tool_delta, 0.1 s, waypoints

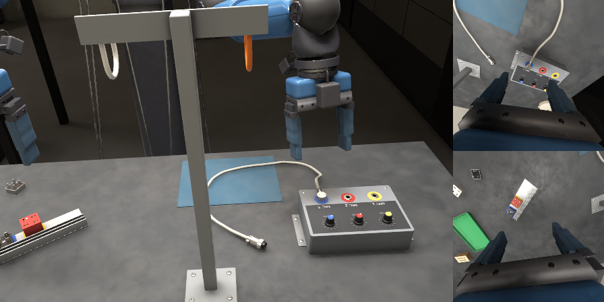R -355 312 496, 0 100 0, 98 0 -18, 94. L 141 384 581, 6 97 -25, 97 0 25, 80. Camera 530, -3 55 83, 100 5 0

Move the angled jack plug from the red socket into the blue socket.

done
